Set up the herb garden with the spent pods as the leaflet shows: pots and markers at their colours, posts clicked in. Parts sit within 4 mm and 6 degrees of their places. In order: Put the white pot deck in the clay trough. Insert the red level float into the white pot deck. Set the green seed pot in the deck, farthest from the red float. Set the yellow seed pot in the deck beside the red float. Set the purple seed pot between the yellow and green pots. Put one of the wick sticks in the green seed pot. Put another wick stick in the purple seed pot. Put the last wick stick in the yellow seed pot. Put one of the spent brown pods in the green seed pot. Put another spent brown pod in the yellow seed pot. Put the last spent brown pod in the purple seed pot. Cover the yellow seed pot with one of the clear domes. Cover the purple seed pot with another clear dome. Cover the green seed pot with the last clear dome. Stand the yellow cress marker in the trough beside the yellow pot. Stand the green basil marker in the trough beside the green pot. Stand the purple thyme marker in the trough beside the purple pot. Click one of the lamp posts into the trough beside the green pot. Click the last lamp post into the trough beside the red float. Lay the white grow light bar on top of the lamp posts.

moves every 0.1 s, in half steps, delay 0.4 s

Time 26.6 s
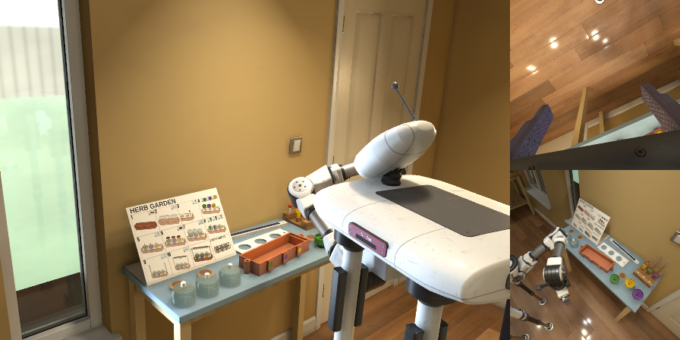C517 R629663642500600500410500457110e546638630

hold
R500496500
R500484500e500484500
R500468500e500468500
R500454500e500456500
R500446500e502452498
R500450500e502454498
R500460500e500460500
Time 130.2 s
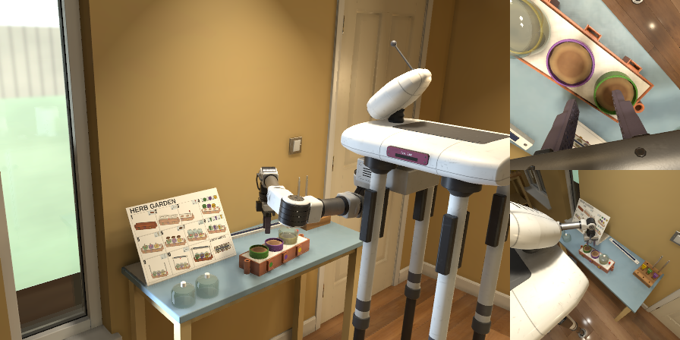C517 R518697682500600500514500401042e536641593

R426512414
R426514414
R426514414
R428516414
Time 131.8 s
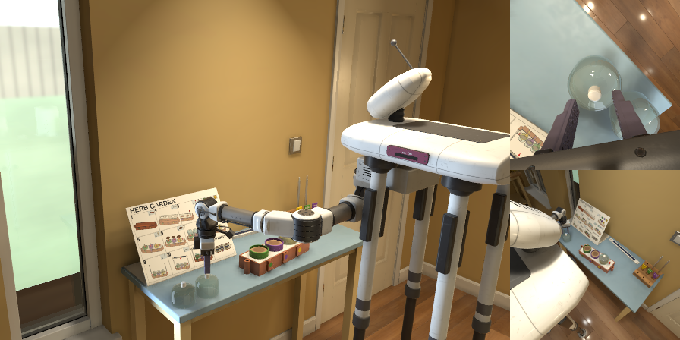C517 R464709622499600500515500401042e545648582

R500520502
R500508502
R500502500
hold
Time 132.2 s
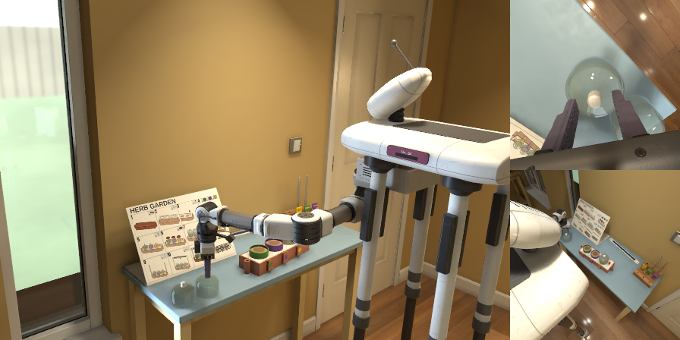C517 R464715622499600500515500401041e545650582

R500498500500500500476
hold
R500500500
hold
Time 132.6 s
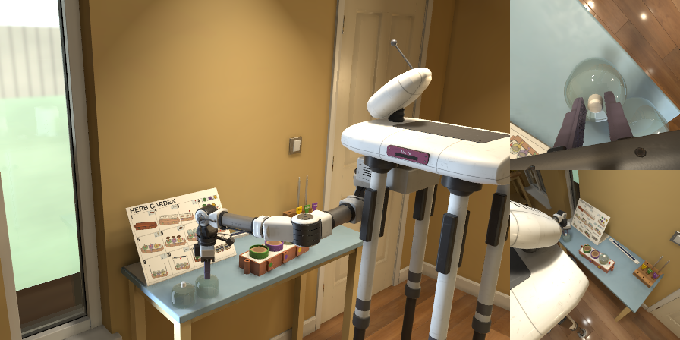C517 R464716622499600500515500401024e545652582

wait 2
R505472505
R512442514e505480495
R527428532e507472491
R545434551
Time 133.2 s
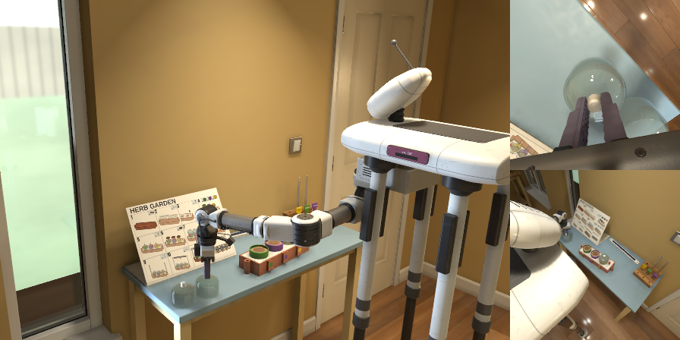C517 R464716622499600500515500401017e545652582

R557446565
R564456574
R567466579
R567472579
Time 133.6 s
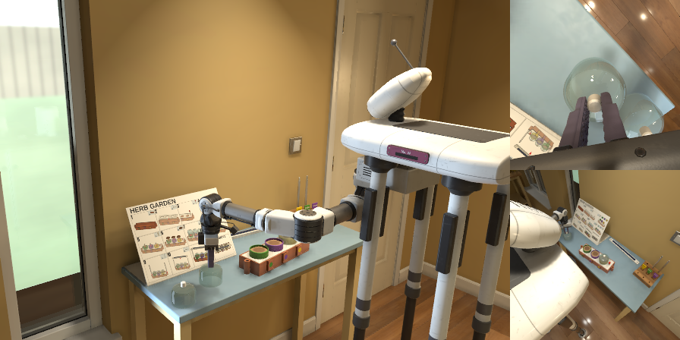C517 R467707625499600500515500401017e546648581

R567478579
R569480579
R569484581
R569486581
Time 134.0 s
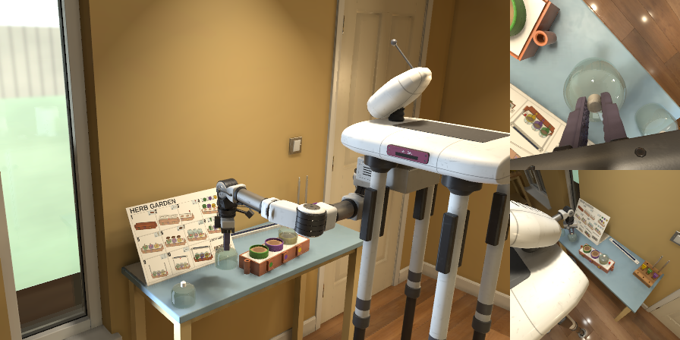C517 R480697640499600500515500401017e548643580

R569488581
R571488581
R569488579
R569490579
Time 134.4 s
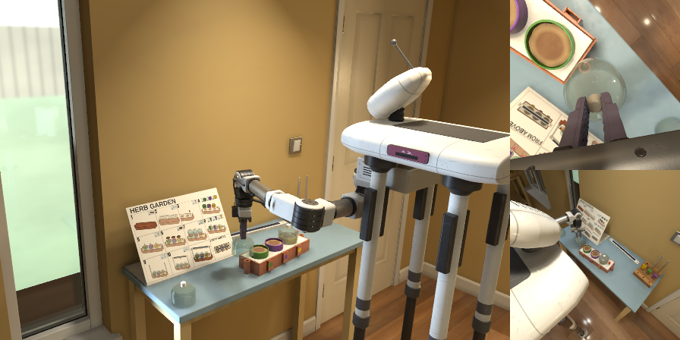C517 R497693658499600500515500401017e546639582

R569496581
R567502579
R555510563
R540518544
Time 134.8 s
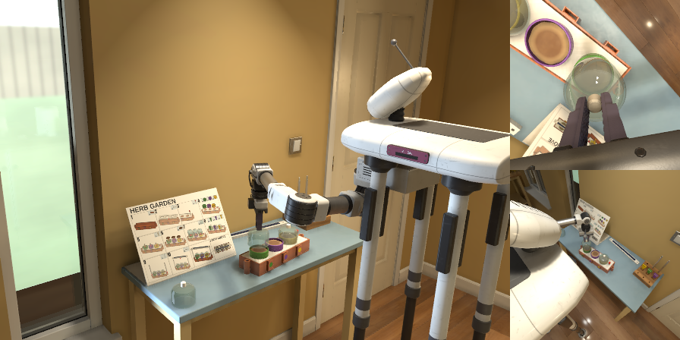C517 R512690674499600500515500401017e541637588

R521514523
R507506509
hold
hold
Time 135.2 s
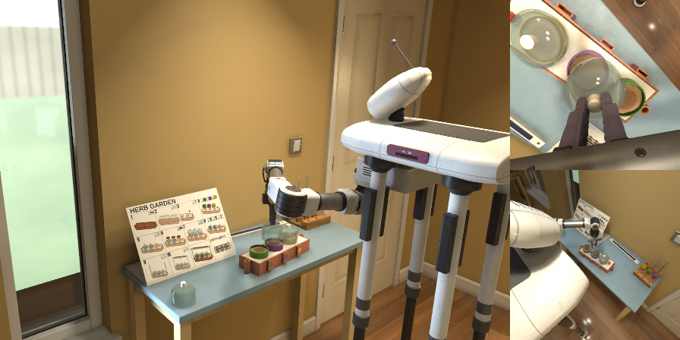C517 R525692689500600500515500401017e534635598

R500512500
R500526500
R500534500
R500532500
R500532500
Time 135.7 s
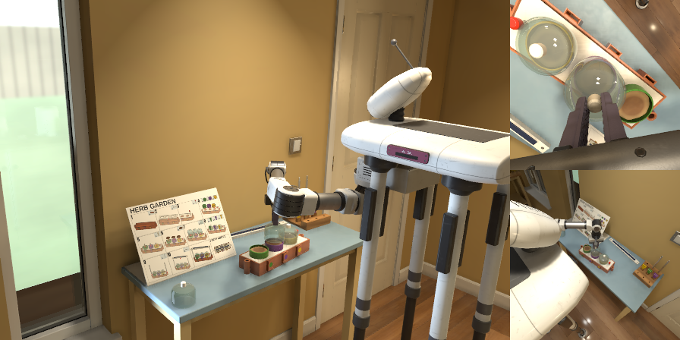C517 R526693691500600500515500401017e532635601

R500530500
R500520500
hold
hold
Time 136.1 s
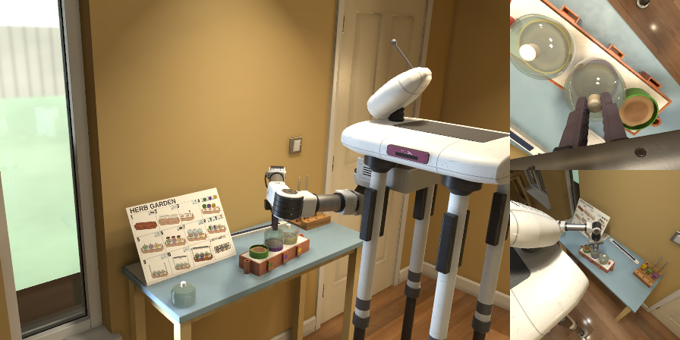C517 R526698691500600500515500401017e532638601

R500500500500500500516
hold
hold
hold
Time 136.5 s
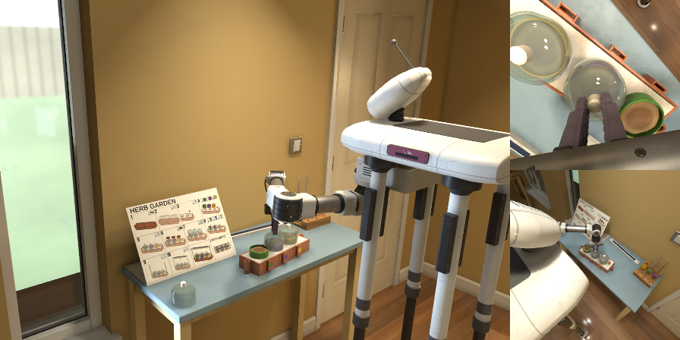C517 R526703691500600500515500401016e531640601

hold
hold
R491472491500500500506
R481446479500498500509e515482478
R457452453500496500500
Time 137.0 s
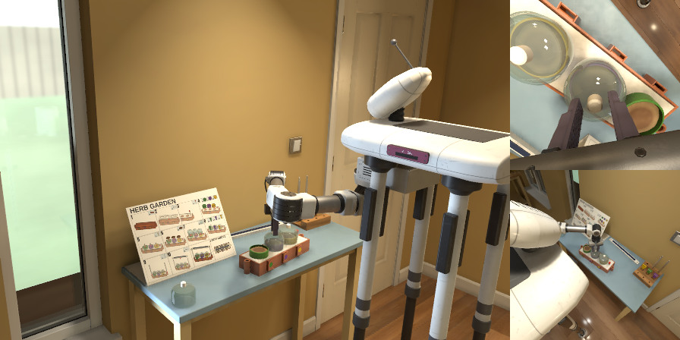C517 R526703691500600500515500401032e531640601

R436478430500496500500
R424496416500496500500
R424508414500496500500
R424512414500494500500
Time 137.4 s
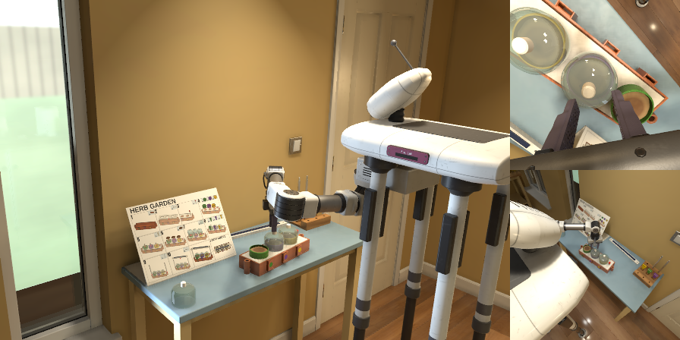C517 R524698689500600500515500401042e533638599

R422512415
R422510415500496500500
R424510416498494500500
R424512414
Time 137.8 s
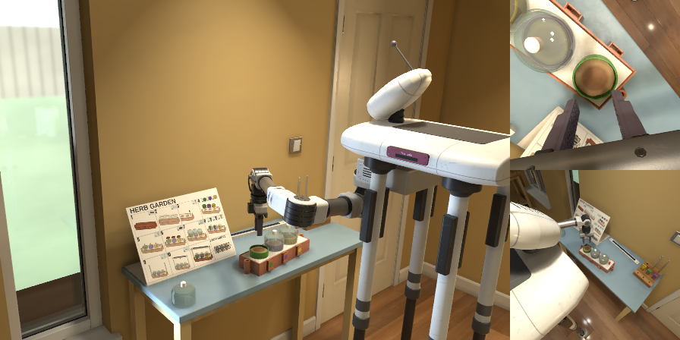C517 R508696671500600500519500402042e540639588

R424512416500496502500
R422512415500494502500
R422514415500494502500
R424514416500496502500
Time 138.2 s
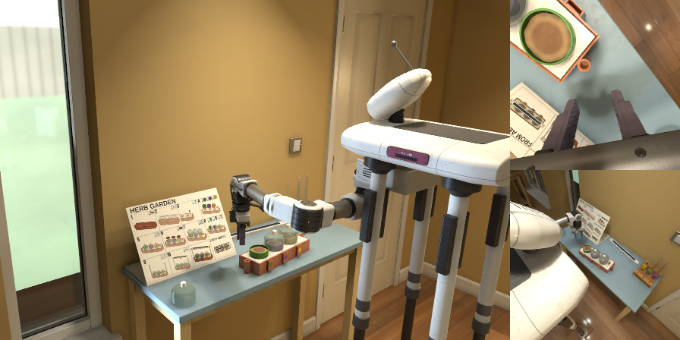C517 R493698656500600500522500402042e545641582

R424514416500496502500
R422516415500496500500
R421518417498494500500
R423520418498494502500
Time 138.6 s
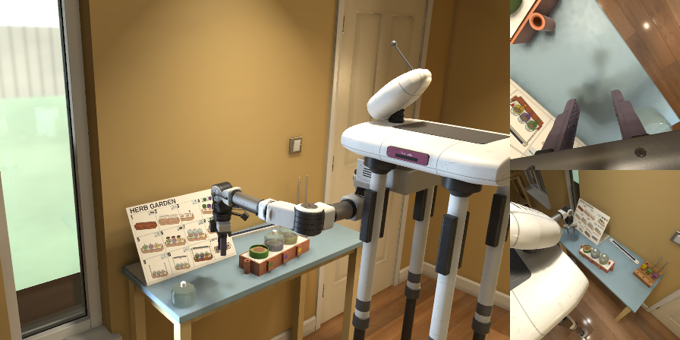C517 R476700638500600500526500403042e546643581

R427522420
R439526434500496502500
R453528452
R473518476
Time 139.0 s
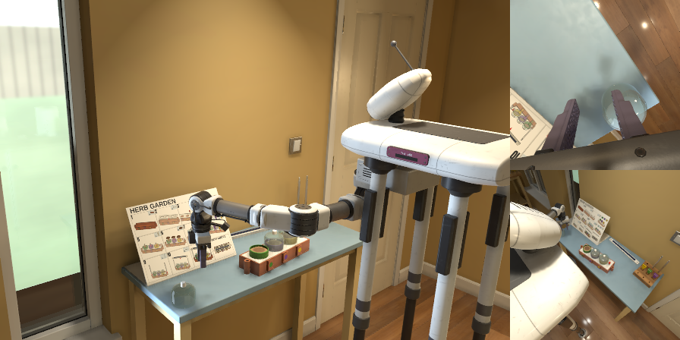C517 R457704618500600500529500404042e543645585

R489506492
hold
hold
hold
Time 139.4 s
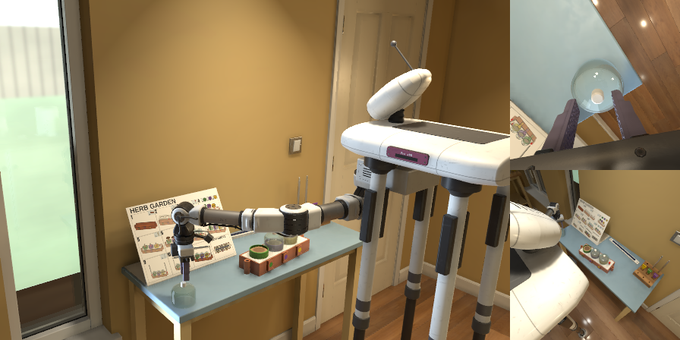C517 R445709605499600500532501405042e536648593

hold
R500522500
R500542500500500500482
R500540502
R500520502
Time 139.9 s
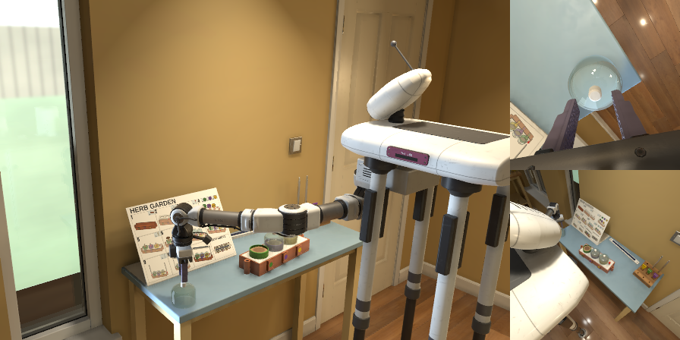C517 R445709605498600500531500405042e535648594

R500506500
hold
hold
R500500500500500500476
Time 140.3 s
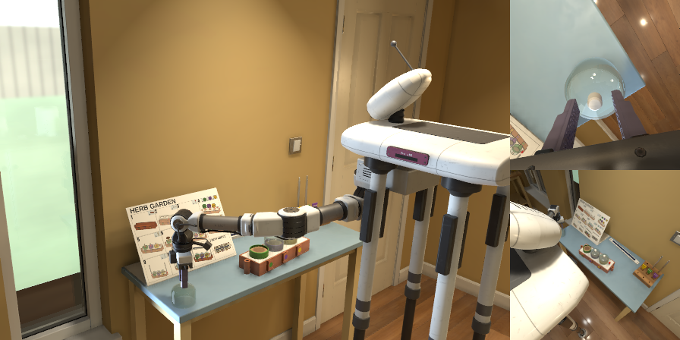C517 R445714605499600500531500405042e535652595

hold
hold
hold
hold
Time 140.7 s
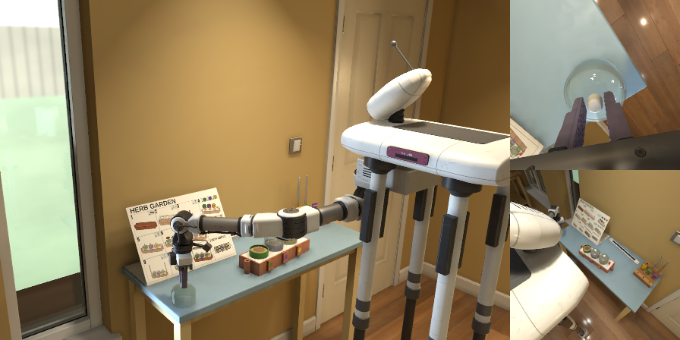C517 R445716605498600500531500405024e535652595

hold
R514476514
R529452533
R549444554
R564454570
R573462578e536484461
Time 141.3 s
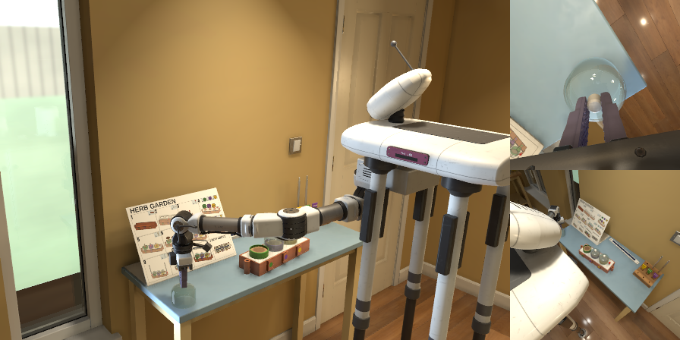C517 R445716605498600500532500405016e535652595

R575466580
R577468582
R576470584
R576472584
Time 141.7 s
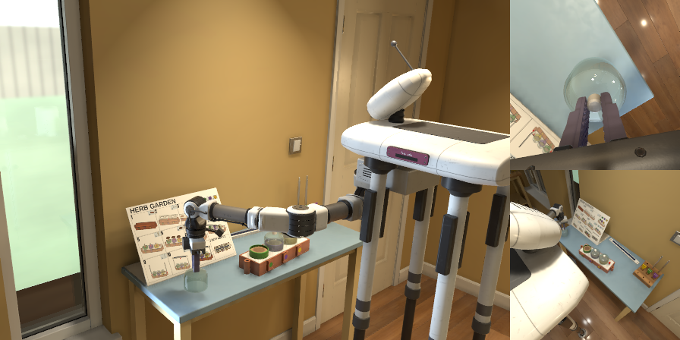C517 R454706615498600500531500405016e541646587

R576474584
R578474585
R578474585
R576476584
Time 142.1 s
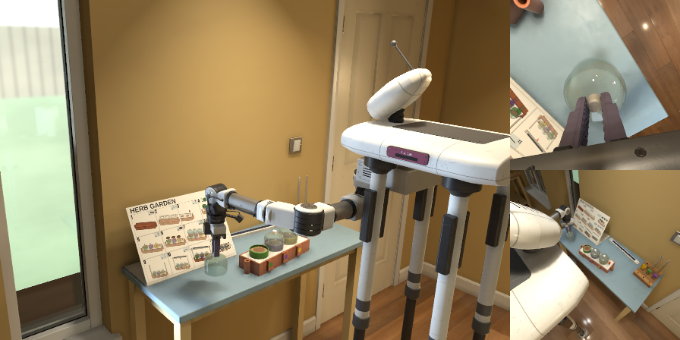C517 R471700632498600500531500405016e546643581

R576480586
R578482587
R577486582e476494525
R564500570
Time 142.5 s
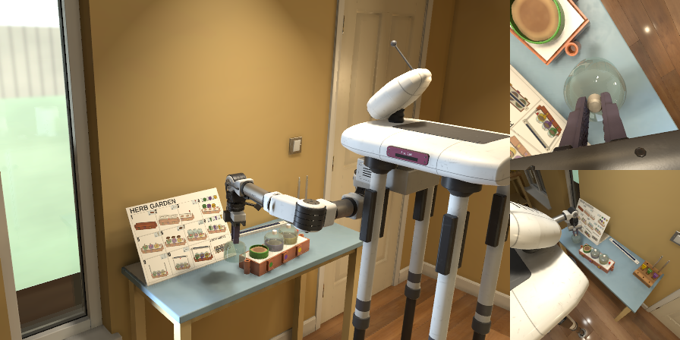C517 R490694651499600500532500405016e547639581

R547512554
R526512528
R509504509
hold
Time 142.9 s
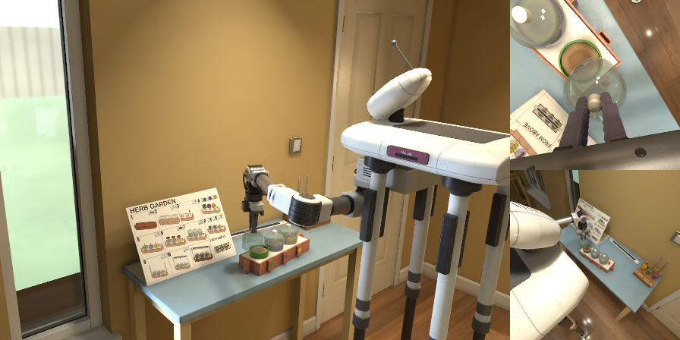C517 R506691668499600500531500405016e544636585

hold
hold
R500514500
R500526500
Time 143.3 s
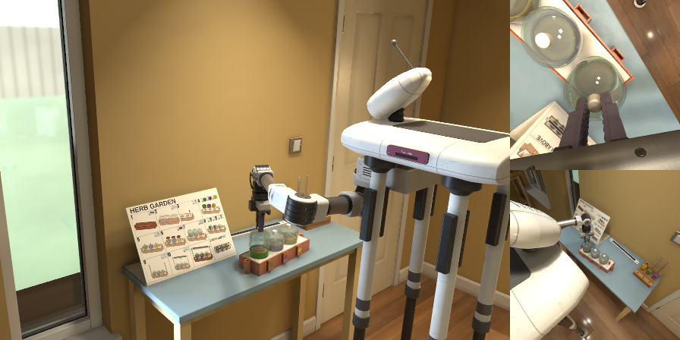C517 R511693673500600500532500405016e541637588

R500532500
R498532500
R500534500
R500530500
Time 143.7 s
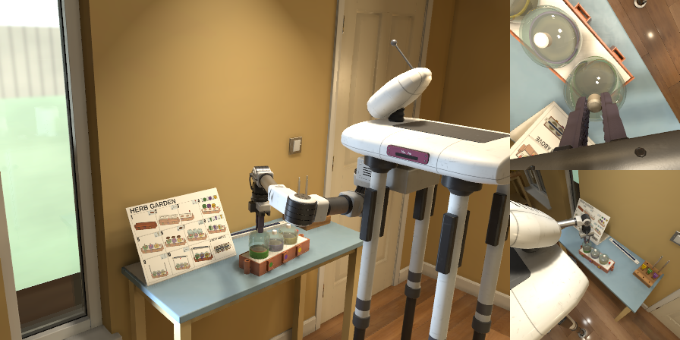C517 R511695673500600500532500405016e541637588

R500518500
hold
R500500500
hold
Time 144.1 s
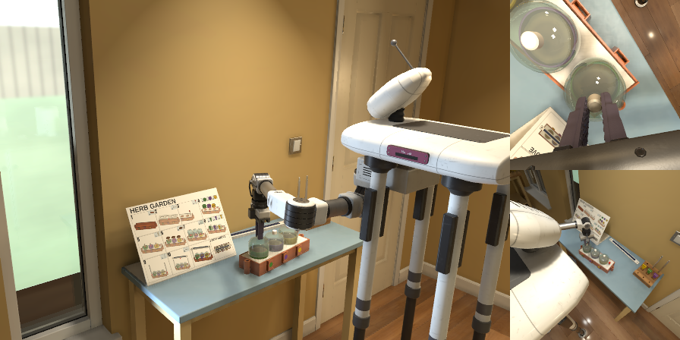C517 R511701673500600500531500405016e540641588

R500500500500500500516
hold
hold
hold
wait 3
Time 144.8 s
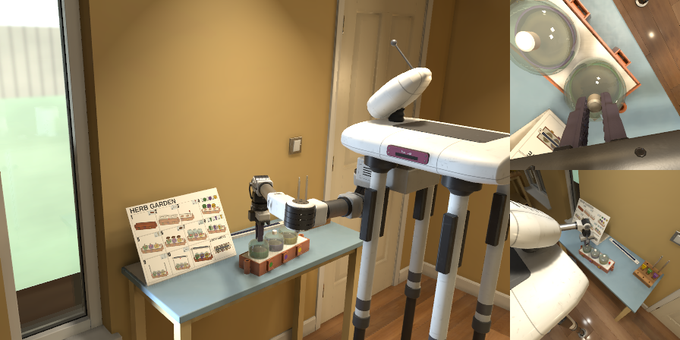C517 R511703673500600500531500405018e540642588

hold
R504472511500502500508
R510446526500506500513
R522452558500516500500
R533476588500526500500
R541494603500532500500
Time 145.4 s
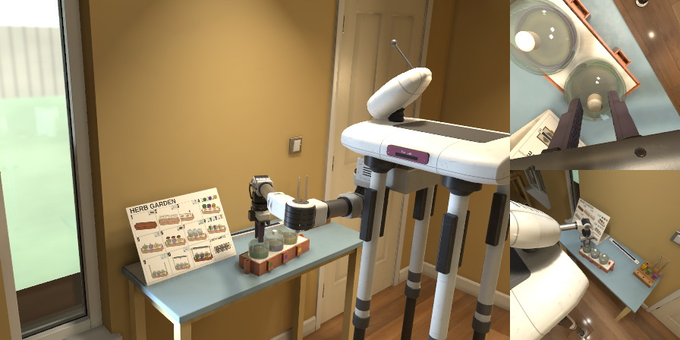C517 R511703673500600500531500405032e540642588

R543502606500532500500
R543506606500530500500
R543506606500530500500
R543508606500532500500
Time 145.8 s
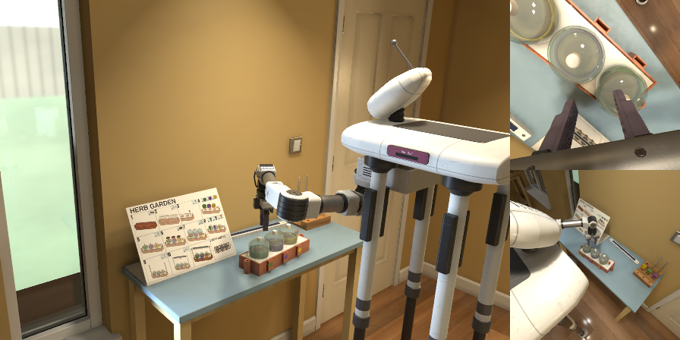C517 R516695687500600500518500402045e535637596

R541508605500532500500
R541508605500530500500
R543508606502530500500
R543508606502530500500
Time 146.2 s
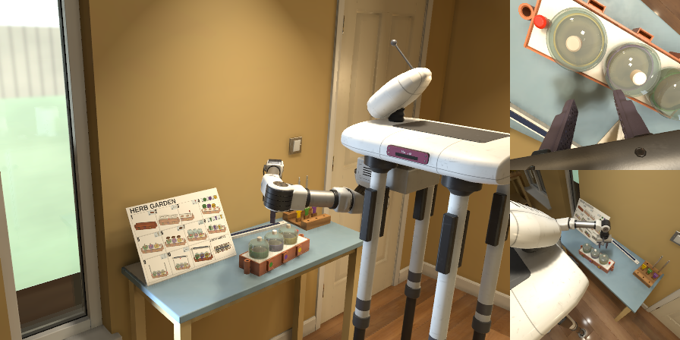C517 R526696709500600500496500400045e525637616

R543508606502530500500
R541510605500532500500e504514608
R541510605500532500500e512516611
R543510606502530500500
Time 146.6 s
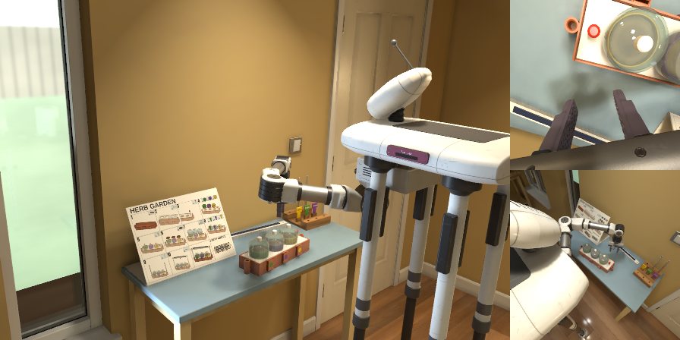C517 R535697731500600500473500404045e520637639

R543510606502530500500
R541512603502530500500
R541514603500530500500
R541516603500530500500
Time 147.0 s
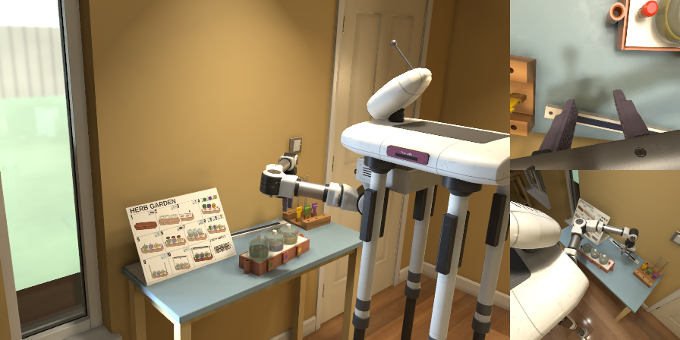C517 R544699753500600500452500412045e521640663

R539520601502530500500
R532524584502526500500
R523526562502518500500
R511516534502510500500
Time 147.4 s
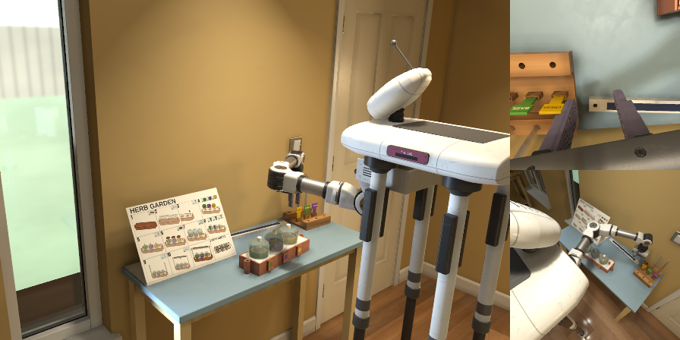C517 R553702775500600500434500425045e528642685

hold
hold
R500500500
R500506500
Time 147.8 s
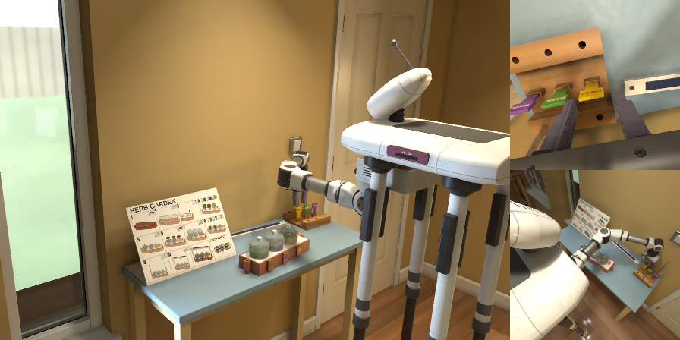C517 R559706791500600500423500437045e539645702

R500530500
R500554500500500500497
R500548502
R500524500
